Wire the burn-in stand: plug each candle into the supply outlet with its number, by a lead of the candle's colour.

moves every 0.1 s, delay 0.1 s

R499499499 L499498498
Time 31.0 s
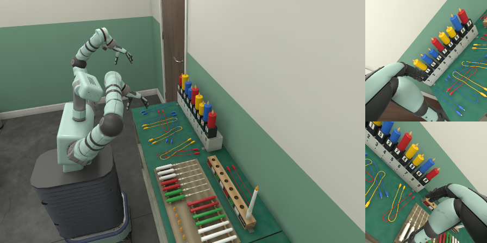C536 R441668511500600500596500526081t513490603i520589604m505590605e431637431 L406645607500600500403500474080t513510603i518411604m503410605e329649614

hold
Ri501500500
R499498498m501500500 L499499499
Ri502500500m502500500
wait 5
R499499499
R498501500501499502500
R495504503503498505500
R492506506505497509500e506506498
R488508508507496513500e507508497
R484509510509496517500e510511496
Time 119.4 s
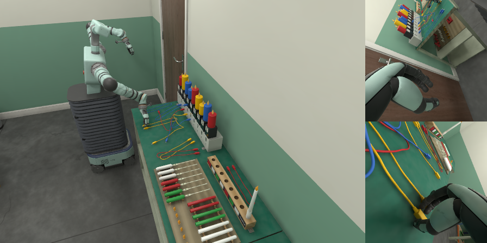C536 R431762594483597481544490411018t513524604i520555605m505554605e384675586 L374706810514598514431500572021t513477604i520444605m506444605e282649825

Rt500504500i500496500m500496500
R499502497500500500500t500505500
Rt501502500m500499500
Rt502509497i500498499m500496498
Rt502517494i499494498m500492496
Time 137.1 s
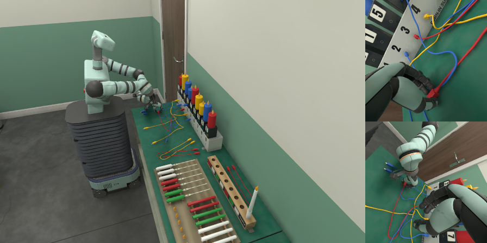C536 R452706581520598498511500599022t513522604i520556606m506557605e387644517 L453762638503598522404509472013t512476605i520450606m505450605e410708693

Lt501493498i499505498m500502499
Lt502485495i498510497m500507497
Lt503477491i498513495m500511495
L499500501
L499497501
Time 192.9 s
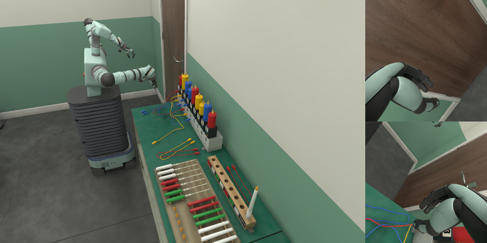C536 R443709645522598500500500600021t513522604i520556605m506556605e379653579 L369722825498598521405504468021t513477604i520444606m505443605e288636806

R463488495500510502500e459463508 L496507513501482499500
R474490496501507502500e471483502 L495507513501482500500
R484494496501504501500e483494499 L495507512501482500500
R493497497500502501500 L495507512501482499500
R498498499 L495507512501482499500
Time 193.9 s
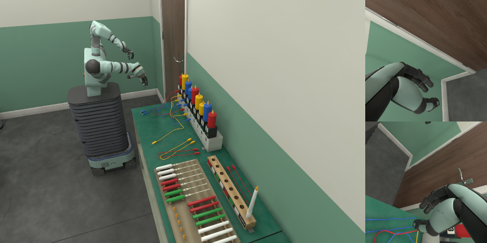C536 R431706644519598497512500599021t513522604i520556605m506556605e365642581 L364731839486597518445507417021t513477604i520444606m505443605e294648817

L495507513501483500500
L495507513501482500500
L495507513501482500500
L494507512501483500500
L494507512501483500500
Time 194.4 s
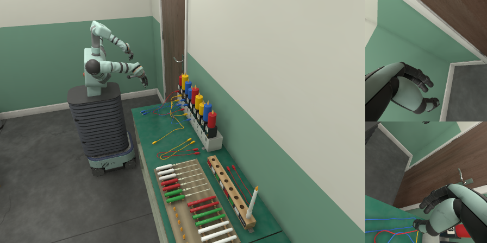C536 R431706644519598497512500599021t513522604i520556605m506556605e365642581 L361736846481597513475508403021t513477604i520444606m505443605e298657823

L495507513501482500500
L495507513501482500500
L495507513501482500500
L495507513501482500500
L495507513501483500500
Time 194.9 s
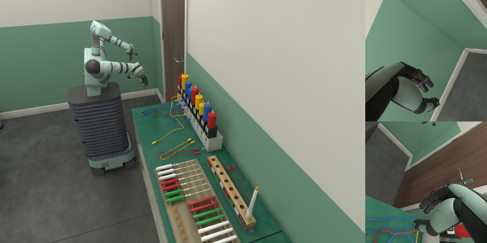C536 R431706644519598497512500599021t513522604i520556605m506556605e365642581 L359740854477597507510509401021t513477604i520444606m505443605e302668827

L494507513501483501500
L494507513501482501500
L495507512501483500500
L495507512501483500500
L495506511501485500500
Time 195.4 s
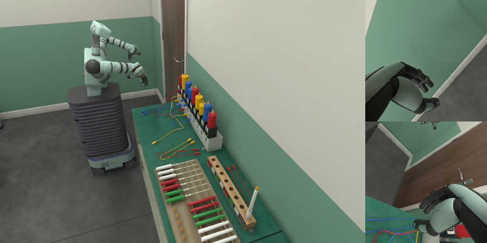C536 R431706644519598497512500599021t513522604i520556605m506556605e365642581 L356745861475597500542510410021t513477604i520444606m505443605e306677830

L496503508501489500500
L497501504500494500500
L498500501500497500500
hold
hold
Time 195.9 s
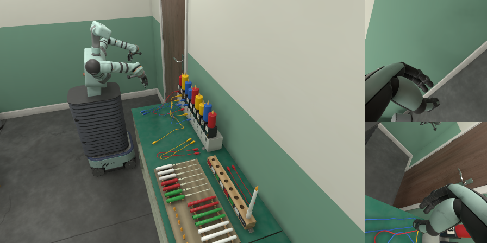C536 R431706644519598497512500599021t513522604i520556605m506556605e365642581 L355747864475597496555511417021t513477604i520444606m505443605e310681830

hold
B500498500
B500494500
B500489500
B500484500
B500479500
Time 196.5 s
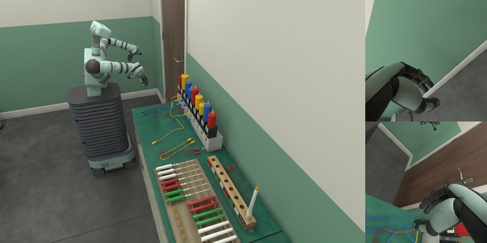C536 R431706642520598497512501599021t513522604i520556605m506556605e366642579 L355747862476597496555511417021t513477604i520444606m505443605e310681828

B500475500
B500470500
B500465500
B500461500
L500497498 B500457500
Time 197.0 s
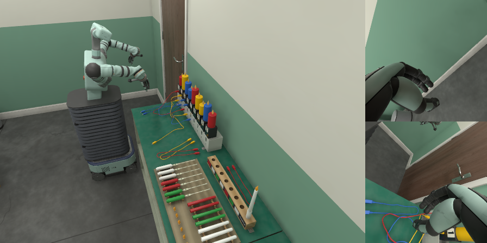C536 R437706626519598497512501599021t513522604i520556605m506556605e372642560 L361747846476597496555511417021t513477604i520444606m505443605e317681810

B500453499
B500449499
B500446500
B500442500
B500439500
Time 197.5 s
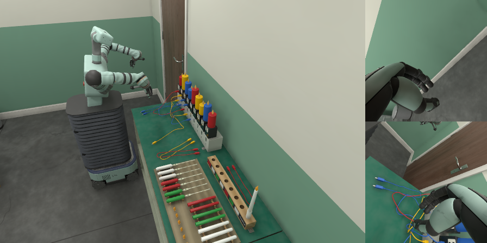C536 R445706602519598497512500599021t513522604i520556605m506556605e379642539 L369747822475597497555511417021t513477604i520444606m505443605e324681789

B500437500
B500435500
B500432499
B500430499
B500429500
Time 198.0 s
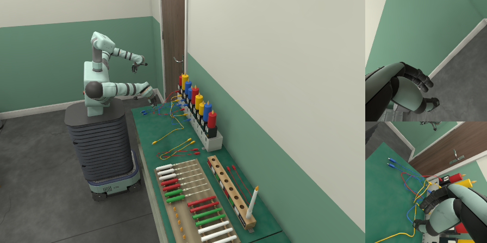C536 R456706569519598497512500599021t513522604i520556605m506556605e390642506 L381747789475597497554511417021t513477604i520444606m505443605e335681755

B500428500
B500427500
B500426500
B500426499
B500426499
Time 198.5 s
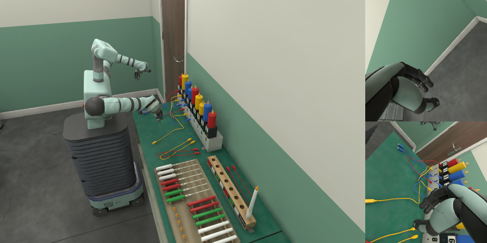C536 R469706530519598497512500599021t513522604i520556605m506556605e403642468 L393747750475597497554511417021t513477604i520444606m505443605e348681717

B500427500
B500428500
B500429500
B500430500
B499432499
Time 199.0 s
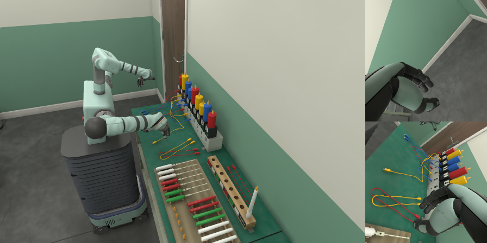C536 R482706492519598497512500599021t513522604i520556605m506556605e415642429 L407747712475597497554511417021t513477604i520444606m505443605e361681679

B499435499
B500437500
B500439500
B500443500
B500446500
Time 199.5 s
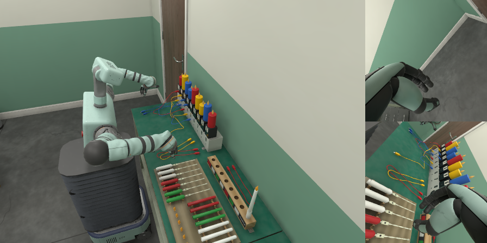C536 R493706457519598497512500599021t513522604i520556605m506556605e426642395 L418747678475597497554511417021t513477604i520444606m505443605e373681645

B500449500
B500453500
B500457499
B500461499
B500466500
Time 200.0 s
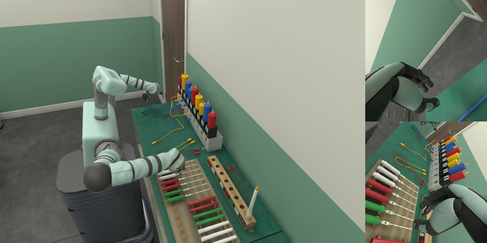C536 R501706431519598497512500599021t513522604i520556605m506556605e435642369 L427747651475597497554511417021t513477604i520444606m505443605e381681619

B500470500
B500475500
B500480500
B500484500
B500489500
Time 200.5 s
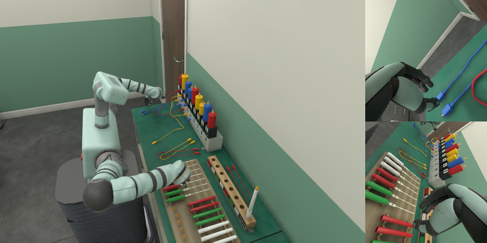C536 R506706416519598497512500599021t513522604i520556605m506556605e440642354 L432747637475597497554511417021t513477604i520444606m505443605e386681604

B500494500
hold
hold
hold
hold
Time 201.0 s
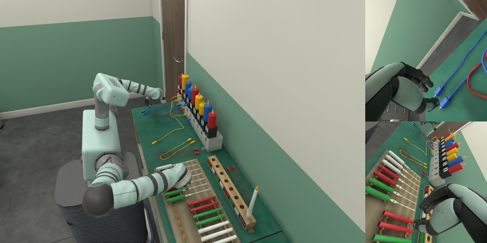C536 R507706413519598497512500599021t513522604i520556605m506556605e441642351 L433747634475597497554511417021t513477604i520444606m505443605e387681601

hold
L496504498
L492512499499499500500
L489521499
L487526498499499500500
